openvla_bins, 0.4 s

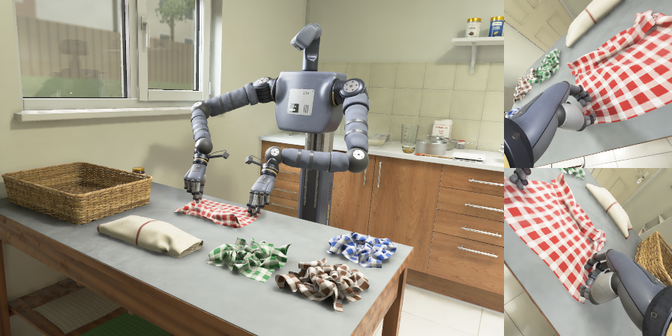R -219 121 1559, -4 98 22, -22 20 -95, 20, tips 15 29 124, 23 81 126, 6 48 125, -10 40 66, -21 39 60. L 19 160 1423, -3 98 21, 45 -18 88, 27, tips 15 -37 125, 24 -80 126, 6 -78 125, -10 -40 66, -21 -39 60. Base. Camera 463, 4 -98 -21

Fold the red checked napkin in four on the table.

128 128 128 128 128 128 0 130 148 119 127 115 125 127 118 122 129 127 124 129 128 125 128 128 128 128 128 128 0 131 104 116 126 144 125 128 142 124 128 128 124 129 128 125 128 128 128
